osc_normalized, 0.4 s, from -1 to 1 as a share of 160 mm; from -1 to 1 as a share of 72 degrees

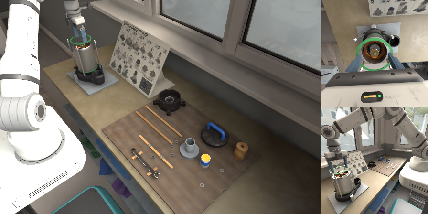R 489 493 250, 1 1 -100, 0 -100 -1, 79. Base. Camera 45 -650 809, 49 55 -68, 74 -67 -1

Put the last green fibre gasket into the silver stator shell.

[-0.008, 0.001, -0.123, 0.000, 0.000, 0.000, -0.51, 0.000, 0.000, 0.000]
